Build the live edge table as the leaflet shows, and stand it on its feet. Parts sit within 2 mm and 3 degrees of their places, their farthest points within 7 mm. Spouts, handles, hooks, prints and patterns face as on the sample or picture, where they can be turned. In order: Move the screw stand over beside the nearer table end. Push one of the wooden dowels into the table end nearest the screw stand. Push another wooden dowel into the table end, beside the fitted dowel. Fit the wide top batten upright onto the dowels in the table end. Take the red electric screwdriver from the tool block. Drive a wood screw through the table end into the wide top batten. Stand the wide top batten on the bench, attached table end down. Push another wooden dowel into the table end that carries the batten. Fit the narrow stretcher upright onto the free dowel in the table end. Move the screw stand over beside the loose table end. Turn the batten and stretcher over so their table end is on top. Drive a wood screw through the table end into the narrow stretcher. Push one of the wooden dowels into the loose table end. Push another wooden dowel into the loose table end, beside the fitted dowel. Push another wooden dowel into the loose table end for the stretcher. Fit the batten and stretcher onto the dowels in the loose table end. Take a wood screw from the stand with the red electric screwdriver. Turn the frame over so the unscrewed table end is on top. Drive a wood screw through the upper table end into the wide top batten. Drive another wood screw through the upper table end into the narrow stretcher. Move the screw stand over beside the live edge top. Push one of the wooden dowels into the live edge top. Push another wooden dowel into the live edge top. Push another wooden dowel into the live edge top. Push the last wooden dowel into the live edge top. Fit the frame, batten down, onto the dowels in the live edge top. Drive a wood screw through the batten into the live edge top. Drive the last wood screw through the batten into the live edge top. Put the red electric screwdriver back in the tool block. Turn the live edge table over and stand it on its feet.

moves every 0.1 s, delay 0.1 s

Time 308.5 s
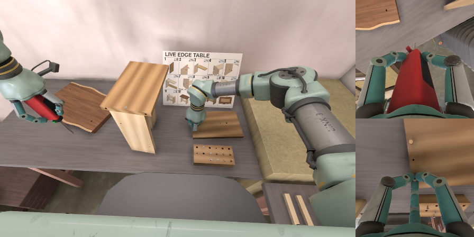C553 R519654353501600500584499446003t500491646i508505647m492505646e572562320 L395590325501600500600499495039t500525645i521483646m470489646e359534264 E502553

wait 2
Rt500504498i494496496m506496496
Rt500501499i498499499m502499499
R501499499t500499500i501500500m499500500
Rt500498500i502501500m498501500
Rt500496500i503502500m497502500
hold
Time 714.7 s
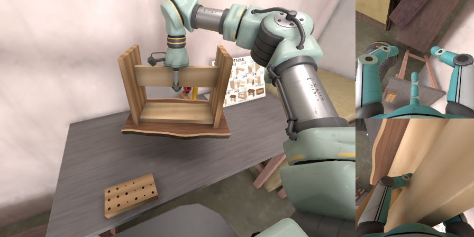C541 R497564377500600498504502600000t500490645i505501645m496501646e552515333 L293582235499600497403500524075t500545646i539477646m461477646e357536206 E478541

R502467496
R502476496
hold
hold
hold
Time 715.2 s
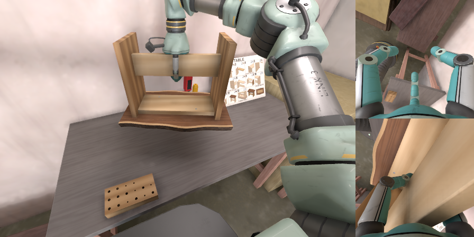C541 R496559377501600498504502600000t500490645i505501645m496501646e550512331 L293582235499600497403500524075t500545646i539477646m461477646e357536206 E478541

hold
R502486496
R502489496e490500499 L503501497e500503508
R502495496e490506499 L503507497e500509508
R502503496e490513498 L503515497e500517508
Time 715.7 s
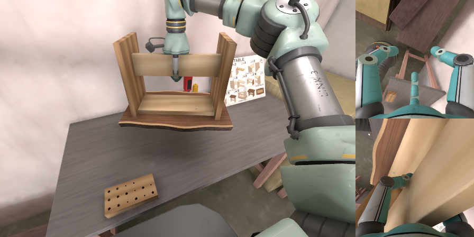C541 R496559377500600499504501600000t500490645i505501645m496501646e550513332 L293582235499600497403500524075t500545646i539477646m461477646e357537205 E478541

R502510496e491519499 L503522497e500522507
R502514496e492522499 L503526497e500525506
R502514496e492522499 L503525497e500525506
R502511496e491521498 L502522497e500524507
R502509496e490520498 L502521497e500523508
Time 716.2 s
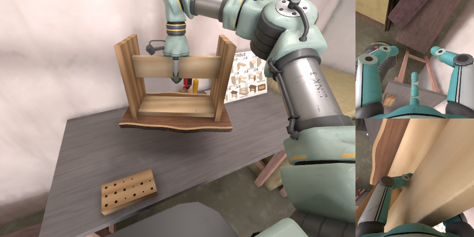C541 R497561377501600498504502600000t500490645i505501645m496501646e551514332 L293584235499600497403500524075t500545646i539477646m461477646e357539205 E478541

R501508495e490519498 L503521497e500523508
R501507495e490518498 L503520497e500522508
R501506496e490517498 L503518497e500521508
R502504496e490515497 L502517497e500520508
R502506496e490516497 L503519497e500520508
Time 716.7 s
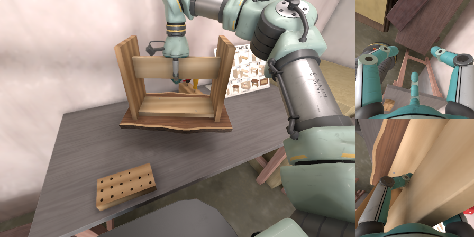C541 R497562377501600499504501600000t500490645i505501645m496501646e551514332 L293583235499600497403500524075t500545646i539477646m461477646e357539205 E478541

R502508496e490518498 L503521497e500522507
R501508497e490519498 L503521497e500522507
R501507497e490518498 L502520497e500522508
R501506496e490517498 L502519497e500521508
R502506496e490516497 L502518497e500521508
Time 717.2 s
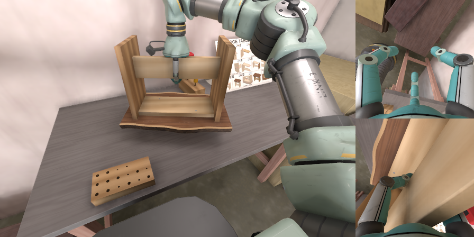C541 R496562377501600499504501600000t500490645i505501645m496501646e551514332 L293584235499600497403500524075t500545646i539477646m461477646e357538205 E478541

R502503496e490515496 L503516497e500520509
R502498496e488512496 L503511498e501516510
R501491496
hold
L502498497
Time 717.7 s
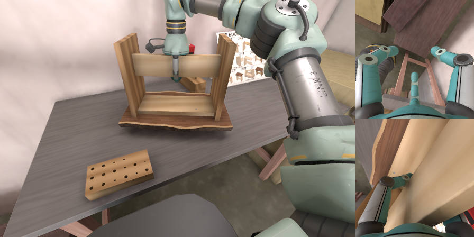C541 R496559377501600498504502600000t500490645i505501645m496501646e550512332 L293581235499600497403500524075t500545646i539477646m461477646e357536206 E478541

hold
hold
hold
hold
R502486496
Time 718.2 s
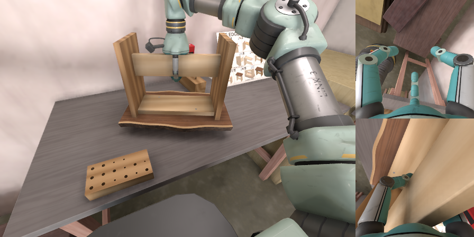C541 R496559377501600499504501600000t500490645i505501645m496501646e550512332 L293582235499600497403500524075t500545646i539477646m461477646e357536206 E478541

R500485495
R496484494500499501500
R489482492501497501500
R480480488503495501500
R471479485504494502500
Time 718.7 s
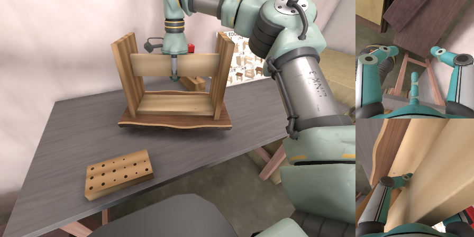C541 R494559376500600499502501600000t500490645i505502645m496501646e548512332 L293582235499600497403500524075t500545646i539477646m461477646e357536206 E478541

R464478482505493502500
R460478482505492503500
R458480481506491503500
R458482481506491503500
R458484481506491502500
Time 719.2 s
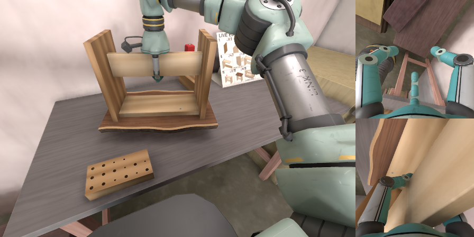C541 R476556370497600507490492599000t500490645i505501645m496501646e537510330 L293582235499600497403500524075t500545646i539477646m461477646e357536206 E478541

R459485481506491502500
R459485481507491502500
R459485481507491502500
R459485481507491502500
R459485481507491502500
